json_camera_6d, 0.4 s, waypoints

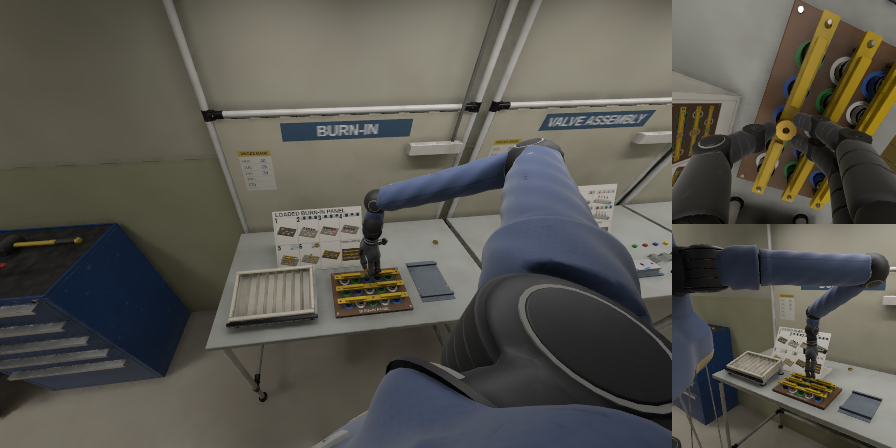R 141 205 1014, 1 77 63, 40 58 -71, 19, tips 0 -22 176, 15 20 178, -15 20 177. Base. Camera 888, 0 -77 -64
{"arm": {"position": [0.141, 0.205, 1.014], "rotation": [0.915, -0.261, 0.309, 0.404, 0.578, -0.709], "gripper": 0.019, "thumb": [0.000, -0.022, 0.176], "index": [0.015, 0.020, 0.178], "middle": [-0.015, 0.020, 0.177]}, "base": [0.000, 0.000, 0.000]}

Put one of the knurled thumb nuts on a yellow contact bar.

{"arm": {"position": [0.141, 0.210, 1.015], "rotation": [0.915, -0.261, 0.308, 0.404, 0.578, -0.709], "gripper": 0.005, "thumb": [0.000, -0.014, 0.173], "index": [0.015, 0.014, 0.176], "middle": [-0.015, 0.014, 0.176]}, "base": [0.000, 0.000, 0.000]}
